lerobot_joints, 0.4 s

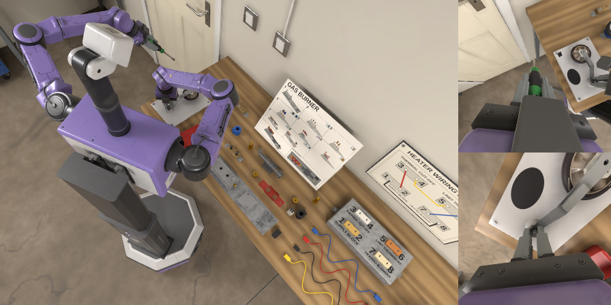R joints 93 1 68 86 72 80 40, 423 85 47, 0 0 -100, 36 -93 0, 15. L joints 120 58 53 98 102 51 131, 602 239 211, 40 -42 -82, -85 -50 -16, 25. Torso joints 820. Base. Camera -275 -451 1250, 44 13 -89, 40 -92 7
{"right_j1.pos": 93.0, "right_j2.pos": 0.6, "right_j3.pos": 67.5, "right_j4.pos": 85.9, "right_j5.pos": 72.2, "right_j6.pos": 80.3, "right_j7.pos": 39.9, "right_grip.pos": 16, "left_j1.pos": 119.9, "left_j2.pos": 58.4, "left_j3.pos": 53.2, "left_j4.pos": 97.7, "left_j5.pos": 102.0, "left_j6.pos": 51.0, "left_j7.pos": 131.3, "left_grip.pos": 27, "t1.pos": 820.0, "forward.pos": 0.0, "left.pos": 0.0, "turn_left.pos": 0.0}

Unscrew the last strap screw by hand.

{"right_j1.pos": 89.7, "right_j2.pos": 1.7, "right_j3.pos": 70.9, "right_j4.pos": 86.0, "right_j5.pos": 66.8, "right_j6.pos": 84.3, "right_j7.pos": 92.4, "right_grip.pos": 16, "left_j1.pos": 120.0, "left_j2.pos": 58.5, "left_j3.pos": 53.2, "left_j4.pos": 97.8, "left_j5.pos": 102.0, "left_j6.pos": 51.0, "left_j7.pos": 131.3, "left_grip.pos": 10, "t1.pos": 820.0, "forward.pos": -0.1, "left.pos": 0.0, "turn_left.pos": 0.0}
